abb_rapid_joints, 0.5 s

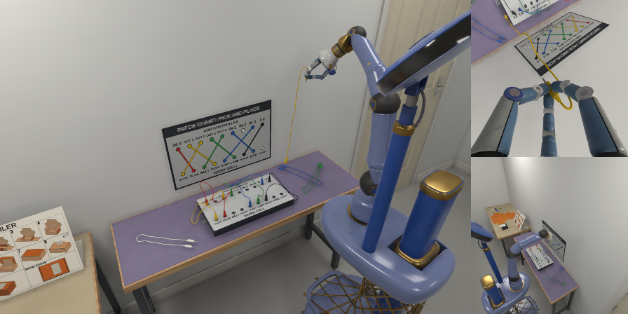R joints -39 2 -66 65 -142 -86 130, 504 -48 656, 61 35 -71, 61 36 70, 7, tips 0 -9 144, 12 5 146, -12 5 145. Torso joints 594. Base. Camera -434 971 1157, 70 -44 -57, -57 -82 -6
MoveAbsJ [-39.0,1.6,-66.4,65.2,-142.4,-86.3,129.9], vmax, fine, tool0;
g_MoveTo 7.3;
Set_thumb [0.0,-8.9,144.1];
Set_index [11.6,4.9,145.8];
Set_middle [-12.4,5.3,145.4];
Set_torso [593.6];
Set_base [0.0,0.0,0.0];

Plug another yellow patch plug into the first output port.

MoveAbsJ [-38.8,1.7,-66.4,64.4,-141.9,-87.2,130.1], vmax, fine, tool0;
g_MoveTo 0.0;
Set_thumb [0.0,-8.1,143.3];
Set_index [2.6,4.9,141.8];
Set_middle [-4.7,4.0,141.9];
Set_base [-0.1,0.0,0.0];
